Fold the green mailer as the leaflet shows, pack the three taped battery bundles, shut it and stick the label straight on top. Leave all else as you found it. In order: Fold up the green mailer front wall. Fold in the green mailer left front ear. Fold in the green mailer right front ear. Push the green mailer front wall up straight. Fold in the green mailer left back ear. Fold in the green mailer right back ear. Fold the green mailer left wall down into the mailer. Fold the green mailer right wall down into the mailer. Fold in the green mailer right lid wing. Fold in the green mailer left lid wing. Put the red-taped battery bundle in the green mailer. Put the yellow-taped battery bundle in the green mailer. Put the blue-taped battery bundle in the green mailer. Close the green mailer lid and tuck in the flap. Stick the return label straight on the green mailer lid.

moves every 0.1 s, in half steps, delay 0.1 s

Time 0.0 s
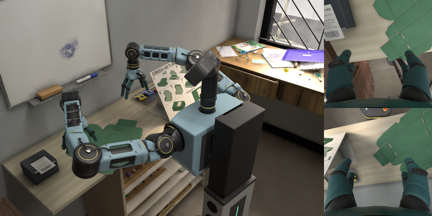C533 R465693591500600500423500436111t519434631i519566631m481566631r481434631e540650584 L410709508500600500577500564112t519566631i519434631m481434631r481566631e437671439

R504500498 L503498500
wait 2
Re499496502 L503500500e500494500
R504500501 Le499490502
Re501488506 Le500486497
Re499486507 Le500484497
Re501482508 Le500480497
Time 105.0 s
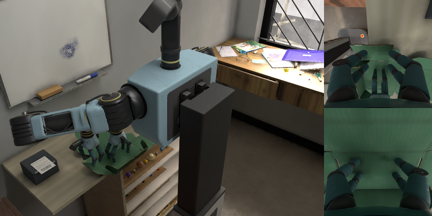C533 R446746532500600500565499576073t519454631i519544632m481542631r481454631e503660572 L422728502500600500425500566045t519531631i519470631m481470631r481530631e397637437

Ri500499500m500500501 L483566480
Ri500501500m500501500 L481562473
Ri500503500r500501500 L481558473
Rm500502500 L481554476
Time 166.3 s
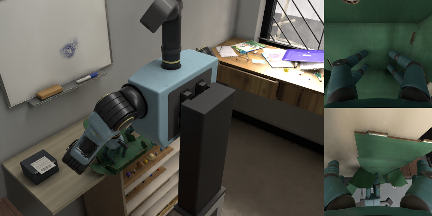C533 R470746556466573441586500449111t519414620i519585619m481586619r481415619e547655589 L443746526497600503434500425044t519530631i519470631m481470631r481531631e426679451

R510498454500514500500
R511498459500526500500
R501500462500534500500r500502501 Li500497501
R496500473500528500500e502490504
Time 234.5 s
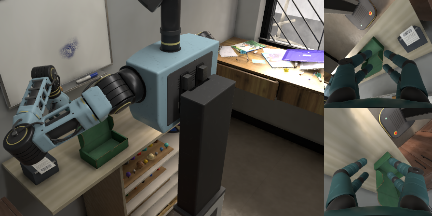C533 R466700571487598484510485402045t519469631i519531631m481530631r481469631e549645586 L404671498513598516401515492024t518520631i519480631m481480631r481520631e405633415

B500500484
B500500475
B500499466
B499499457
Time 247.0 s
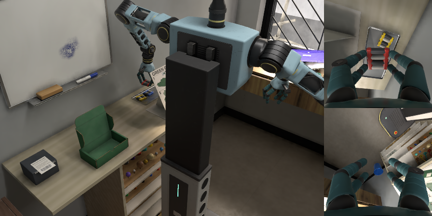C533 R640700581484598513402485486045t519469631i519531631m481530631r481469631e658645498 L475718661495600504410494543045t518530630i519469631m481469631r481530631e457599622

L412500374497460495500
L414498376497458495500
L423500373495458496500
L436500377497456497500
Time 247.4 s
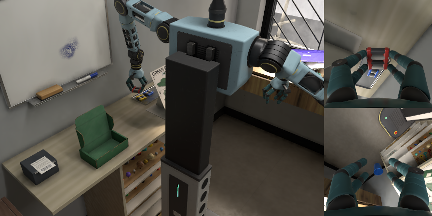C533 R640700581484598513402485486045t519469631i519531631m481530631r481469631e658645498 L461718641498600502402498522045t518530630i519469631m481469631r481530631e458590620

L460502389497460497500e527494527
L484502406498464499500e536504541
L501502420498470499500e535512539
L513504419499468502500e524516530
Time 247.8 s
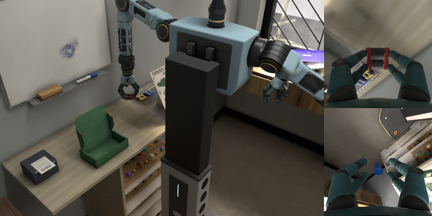C533 R640700581484598513402486486045t519469631i519531631m481530631r481469631e658645498 L453719623500600500400500499045t518530630i519469631m481469631r481530631e461588623

L517506408499464502500e512524520
L523506391499456502500e501530511
L528508382500452500500e489538501
L527506377500450500500e481542495
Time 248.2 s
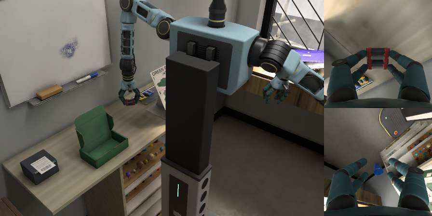C533 R640700581484598513402485486045t519469631i519531631m481530631r481469631e658645498 L455720609500600500402500479045t518530630i519469631m481469631r481530631e464591627

L524508374500450500500
L515510369497452500500
L505512363498454499500
L490512359500456500500
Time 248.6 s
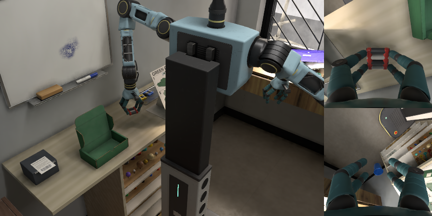C533 R640700581484598513402485486045t519469631i519531631m481530631r481469631e658645498 L459722589500600500412500452045t518530630i519469631m481469631r481530631e460599625

L477514356500458500500
L466514357499464502500
L455512361499468502500
L440510369499476502500
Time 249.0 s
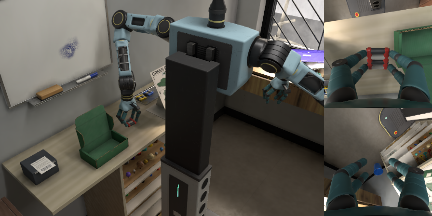C533 R640700581484598513402485486045t519469631i519531631m481530631r481469631e658645498 L456724566500600500426500432045t518530630i519469631m481469631r481530631e453613617

L421508379497482503500
L406506388496490502500
L397506396495494503500
L392514407
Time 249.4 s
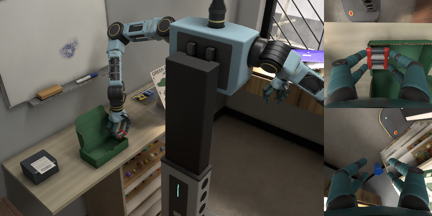C533 R640700581484598513402485486045t519469631i519531631m481530631r481469631e658645498 L445726546499600499435499424045t518530630i519469631m481469631r481530631e448624606

L391534430
L403558453497500503500
L433586478
L461590494
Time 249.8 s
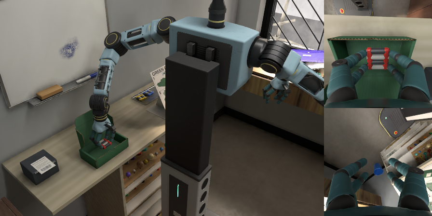C533 R640700581484598513402485486045t519469631i519531631m481530631r481469631e658645498 L427731533499600498436498423045t518530630i519469631m481469631r481530631e446632594

L483576502
L493552505
hold
hold
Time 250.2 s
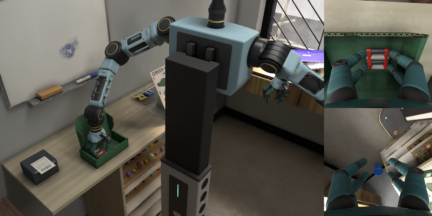C533 R640700581484598513402485486045t519469631i519531631m481530631r481469631e658645498 L422744532499600497436497423045t518530630i519469631m481469631r481530631e448639586

hold
hold
hold
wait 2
L502500501
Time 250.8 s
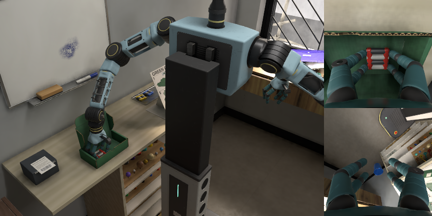C533 R640700581484598513402485486045t519469631i519531631m481530631r481469631e658645498 L422745532498600497436496423045t518530630i519469631m481469631r481530631e448640586

L502502501
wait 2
Lt500488498i500520495m500520495r500480495
Lt500495500i500508499m500508499r500492499
Lt500501500i500499500m500499500r500501500
Lt500503500i500497500m500497500r500503500
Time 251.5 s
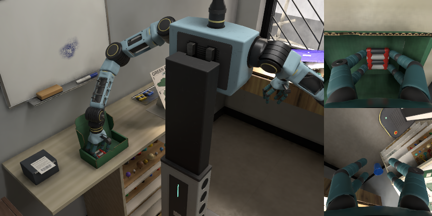C533 R640700581484598513402485486045t519469631i519531631m481530631r481469631e658645498 L422745532498600497436496423046t518531631i519469631m481469631r481531631e448640586

Lt500504500i500495500m500495500r500504500
hold
hold
Lt500502500r500502500
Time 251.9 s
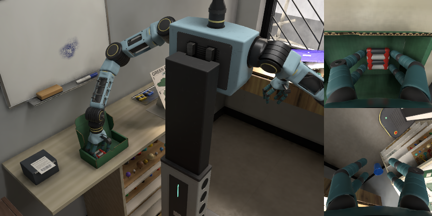C533 R640700581484598513402485486045t519469631i519531631m481530631r481469631e658645498 L422746532498600497436496423054t518535631i519465631m481465631r481534631e448640586

Lr500502500
hold
L501494498
L505460497
L514418496503500500500
L541400503504500498500
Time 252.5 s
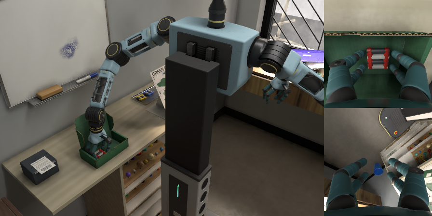C533 R640700581484598513402485486045t519469631i519531631m481530631r481469631e658645498 L423744532498600497436496423057t518537631i519464631m481464631r481537631e448639587

L571408515505500497500
L596436541
L604460566504502495500
L607476587
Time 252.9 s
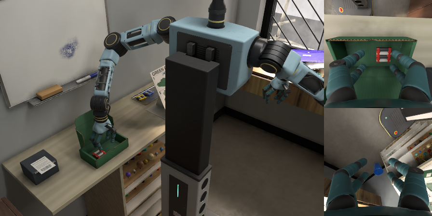C533 R640700581484598513402486486045t519469631i519531631m481530631r481469631e658645498 L432729534498600499436498423057t518537631i519464631m481464631r481537631e446630596

L604484597501504496500
L595486608501510496500
L581486615501516498500
L565486625501524498500
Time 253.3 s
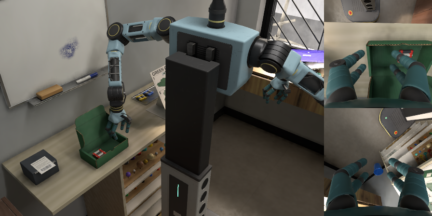C533 R640700581484598513402486486045t519469631i519531631m481530631r481469631e658645498 L448726549499600499434499425057t518537631i519464631m481464631r481537631e449622608

L550486630501530498500
L538484636501534498500
L529484637501538498500
L515484635501542498500
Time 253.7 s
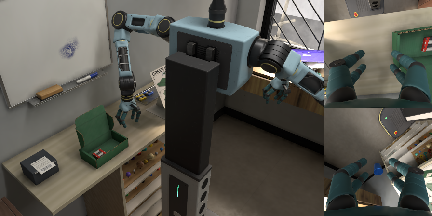C533 R640700581484598513402486486045t519469631i519531631m481530631r481469631e658645498 L457724571499600499424499436057t518537631i519464631m481464631r481537631e454610620

L502486632501546498500
L489488626501548498500
L478490620501548498500
L472490615501548498500
